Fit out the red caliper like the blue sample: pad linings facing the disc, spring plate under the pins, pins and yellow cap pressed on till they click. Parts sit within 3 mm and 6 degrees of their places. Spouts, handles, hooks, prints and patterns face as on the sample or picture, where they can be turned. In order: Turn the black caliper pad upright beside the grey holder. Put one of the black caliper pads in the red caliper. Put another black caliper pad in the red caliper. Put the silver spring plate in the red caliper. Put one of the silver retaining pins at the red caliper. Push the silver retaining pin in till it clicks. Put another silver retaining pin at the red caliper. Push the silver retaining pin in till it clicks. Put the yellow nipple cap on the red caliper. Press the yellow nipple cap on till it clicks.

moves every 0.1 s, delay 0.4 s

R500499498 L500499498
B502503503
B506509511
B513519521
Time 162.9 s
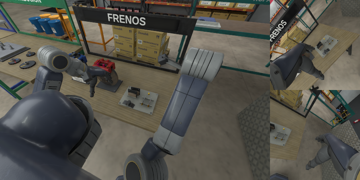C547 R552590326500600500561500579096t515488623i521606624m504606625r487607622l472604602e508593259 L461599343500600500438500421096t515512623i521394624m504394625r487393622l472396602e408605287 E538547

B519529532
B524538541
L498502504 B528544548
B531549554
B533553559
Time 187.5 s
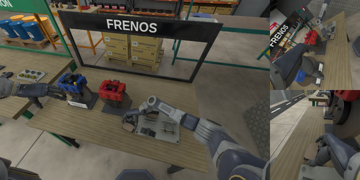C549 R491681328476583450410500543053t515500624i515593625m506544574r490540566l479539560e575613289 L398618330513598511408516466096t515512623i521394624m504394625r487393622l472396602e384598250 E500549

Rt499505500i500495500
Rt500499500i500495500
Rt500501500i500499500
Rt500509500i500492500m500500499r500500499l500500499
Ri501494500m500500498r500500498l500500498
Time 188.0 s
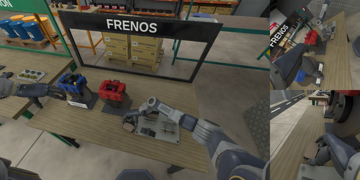C549 R491683328476583450410500543047t515505624i515589625m506544574r490540566l479539560e573614289 L398618330513598511408516466096t515512623i521394624m504394625r487393622l472396602e384598250 E500549

Rt500510500i501492500
Rt500511500i500490500m500500498r500501498l500500498
R501497499t500512500i500489500m500500498r500501498
R501494499t500513500i500488500m500500498l500500498
R501486499t501514500i501486500m500500498r500500498
R500477499500500499500e510491505
R500475500504502491500t502516499i501484499m500500498e515482511
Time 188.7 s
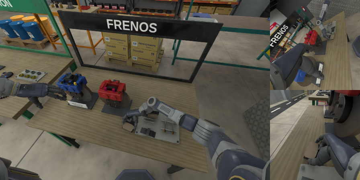C549 R491683328476583450410500543044t515506624i515587625m506544572r490540564l479540558e573614289 L398618330513598511408516466096t515512623i521394624m504394625r487393622l472396602e384598250 E500549

R499479499508505482500t503517499i502483499l500501499e516473517
R498484497512508477500t503518499i502482499r500501499e510466523
R498488497514509476500t502520499i502480499m500500499e499462528
R498491497514509479500
R498494497512508482500t501522498i501478498m500500499r499500499l501500499
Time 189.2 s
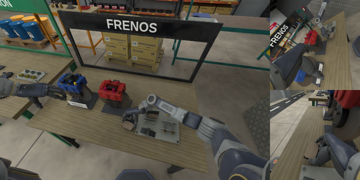C549 R491676328480585452411504544043t514507625i514587625m506544569r490541561l478540556e578610291 L398618330513598511408516466096t515512623i521394624m504394625r487393622l472396602e384598250 E500549

R498497497510507485500t501523498i502477498
R497499496510506486500t501524497i502475497m500500499r500500499
R496501494513507483500
R494503493518509480500t501526497i502473497m500500499r500501499l500500499
R493503492521509478500t501527496i502472496e443496508
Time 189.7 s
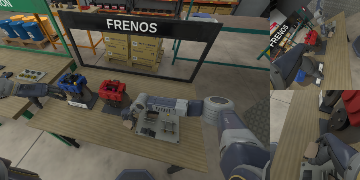C549 R491671328512596474425526560043t515507625i515587625m506544567r490542560l478541555e577593303 L398618330513598511408516466096t515512623i521394624m504394625r487393622l472396602e384598250 E500549

R493504492522509478500t501528496i502471496m500500499r500501499e437499502
R494504493523509479500t501529495i502469495r500500499l500501499e435505494
R495505492524509480500t502530495i503468495m500501499e435509485
R495505492524508480500t502532495i503467495m500501499r500500499
R495505492523506482500i503466494
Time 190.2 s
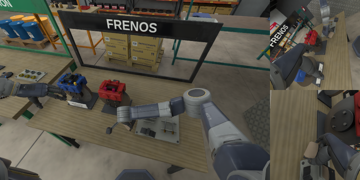C549 R489672326542591497444529578042t515508625i515587625m506544566r490542559l478541553e557590309 L398618330513598511407516466096t515512623i521394624m504394625r487393622l472396602e384598250 E500549

R496505493518504487500t501534494i503465494m500500499r500501499l500500499
R498505494512502492500t501535493i503464493
Rt501536493i503463493m500500499r500500499
R501501499501500499500t502537492i503462492m500500499
R501499500
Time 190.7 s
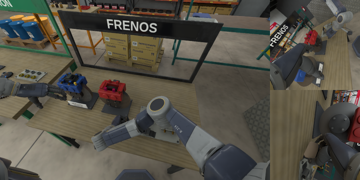C549 R487674324573565523464507593043t516508625i515586625m506545565r490542558l478541552e524595300 L398618330513598511408516466096t515512623i521394624m504394625r487393622l472396602e384598250 E500549

hold
hold
hold
R500502499502500496500t501537493m500500499r499501499l500500499
R499506498503500492500
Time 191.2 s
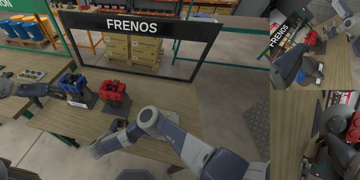C549 R486675323578556528467500594042t516508624i515586625m506545563r490543557l478541552e518599294 L398618330513598511408516466096t515512623i521394624m504394625r487393622l472396602e384598250 E500549

R499509497502500493500
R500508498
R501505499500499499500
Rt500528496i502471496
R501500500500500500500t500510500i501490500
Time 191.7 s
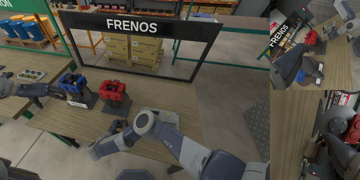C549 R486677323582550529467500594042t516508624i515586625m506545563r490543556l478541551e514600290 L398618330513598511408516466096t515512623i521394624m504394625r487393622l472396602e384598250 E500549

Rt500499500i500501500
Rt500498500i500502500
Rt501498500i500503500
Rt500497500i500504500
R501499499t500488500i500512500m500499505r500498503l501499504
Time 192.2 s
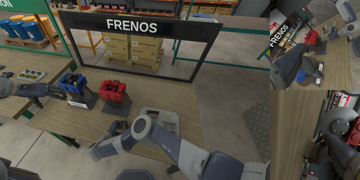C549 R486679323583548529466501594044t516507624i515587625m506545562r489543556l478541551e512602287 L398618330513598511408516466096t515512623i521394624m504394625r487393622l472396602e384598250 E500549

Rt499488500m500499506r500499503l501499503
Ri500506500m500501507r500498506l501498506
Rt499498500m500500506r500499503l500499503
R500498499t500501500m500500505r500500502
R497492498m500499504r500500502l501500502
R494486496l501500502
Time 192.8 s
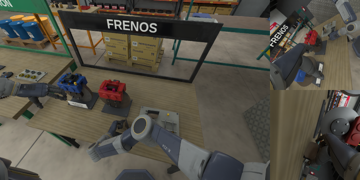C549 R486679323583548529466501594062t516494625i515600625m506544566r490542558l478540553e512602287 L398618330513598511408516466096t515512623i521394624m504394625r487393622l472396602e384598250 E500549

R491480495r500500502
R489477495r500500502l500500502
R490479495e492488502
R492485496e491490500
R496492497r500499501
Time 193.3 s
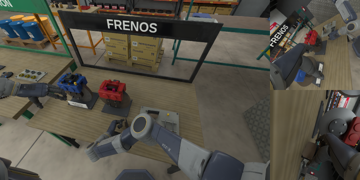C549 R484676322583548529466501594063t515494625i515600625m506543574r490541563l479539558e512601288 L398618330513598511408516466096t515512623i521394624m504394625r487393622l472396602e384598250 E500549

R500496499
hold
hold
R501500499
hold
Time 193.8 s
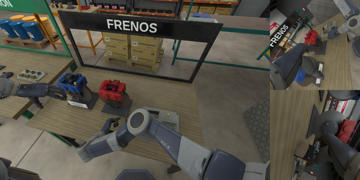C549 R479667320583548529466501594063t515493624i515600625m506543574r490541565l478539560e509596289 L398618330513598511408516466096t515512623i521394624m504394625r487393622l472396602e384598250 E500549

Ri501500500m500500501
Rt500499500i503502500m499501512
Rt500497499i506504499m499511532
Rt500495499i507505499m499539546
Ri506504499m501559537
Rm501544517
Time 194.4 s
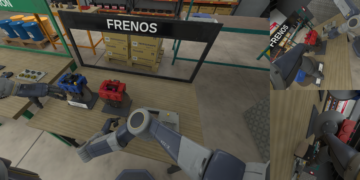C549 R479667321583548529466501594063t515493624i515600625m506543574r490540566l478539560e509596289 L398618330513598511408516466096t515512623i521394624m504394625r487393622l472396602e384598250 E500549

Rm501525502
Rm500511499
Rm500507500
hold
hold
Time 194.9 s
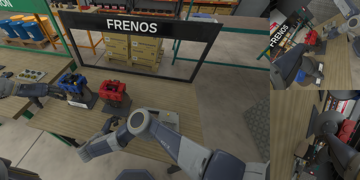C549 R479667320583548529466501594096t515488623i524606624m506596626r490540566l478539560e509596289 L398618330513598511408516466096t515512623i521394624m504394625r487393622l472396602e384598250 E500549

R501495499497498501500t500513501i500492501m500491500
R502491499493497503500t500516501i500488501m500488500
R502490500490495504500t500514501i500488501m500488500
R502491500488494504500t500512500i500494499m500488500
R502491499486492505500t500513500i500492499m500488500
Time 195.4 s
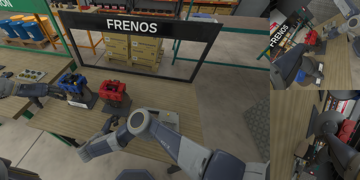C549 R479667320582548529466501594096t515488623i524606624m506606625r490540566l478539560e509596289 L398618330513598511408516466096t515512623i521394624m504394625r487393622l472396602e384598250 E500549

R502491499484491507500t500513500i500491500m500488500
R502491500484489507500t500511500i500490500m500488500
R502491500484489507500t500509500i500489500m500488500e531487518
R502491500484488507500t500509500i500489500m500488500e532487516
R503492500485488507500t500509500i500488500m500488500e533491513
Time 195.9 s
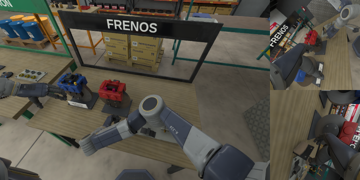C549 R479663320574561527454518587060t515512625i524588626m506585625r490540566l478539560e519590300 L398618330513598511408516466096t515512623i521394624m504394625r487393622l472396602e384598250 E500549

R504492499486487508500t500508500i500487500m500495500e535492511
R504492500486487508500t500504500i500493500m500495500
R505493501487487508500t500500499i500498500m500499500
R506495501488487508500t500507498i499496499m500494499r500500499l501500499
R506497501489487508500t500501500i500498500m500499500r500500501l501500500
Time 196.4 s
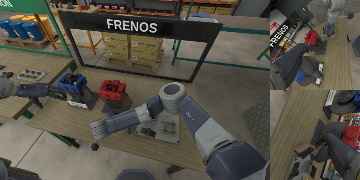C549 R480659320560577521433534566027t515526625i524571626m506567626r490540566l478539560e537584309 L398618330513598511408516466096t515512623i521394624m504394625r487393622l472396602e384598250 E500549

R507498502490486508500t500505499i500495499m500497499r500500499l500500499
R508500501489485508500t500498501i501500500m500501500r500500501l500500501
R509501501489485508500
R509502502490484509500
R509502502491484510500i500501500e525505493
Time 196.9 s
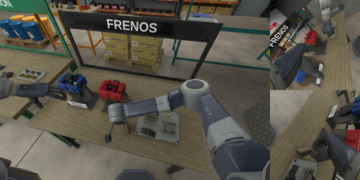C549 R481657321543589515414534539016t515532624i523563626m506562625r490540566l479539559e556582312 L398618330513598511408516466096t515512623i521394624m504394625r487393622l472396602e384598250 E500549

R508502502492484510500
R508502502493483510500
R508502501494483510500
R508502501494484510500
R508503501495486509500
